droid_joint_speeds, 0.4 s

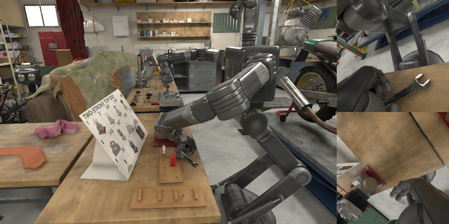R joints 103 71 -109 81 -32 89 -101, 411 -304 264, -26 97 0, 2 1 -100, 66, tips 15 6 124, 24 87 125, 6 88 126, -10 40 66, -21 39 59. L joints 79 56 -110 100 118 -68 -115, 314 236 1, 2 -6 -100, 81 59 -2, 12, tips 17 -27 106, 17 -66 107, 6 -44 73, -10 -40 64, -21 -39 58. Torso joints 296. Base. Camera 364 1035 499, 3 -94 -33, -100 -3 -2

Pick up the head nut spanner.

[0.00, 0.00, 0.00, 0.00, 0.00, 0.00, 0.00, 0.31, 0.000, 0.000, 0.000, 0.000, 0.000, 0.000, 0.000, 0.000, 0.000, 0.000, 0.000, 0.000, 0.000, 0.000, 0.000, 0.05, 0.04, 0.02, 0.06, 0.01, -0.05, 0.04, 0.87, 0.000, 0.000, 0.000, 0.000, 0.000, 0.000, 0.000, 0.002, 0.003, 0.000, 0.000, 0.003, 0.000, 0.000, 0.000, 0.000, 0.000, 0.000, 0.000]
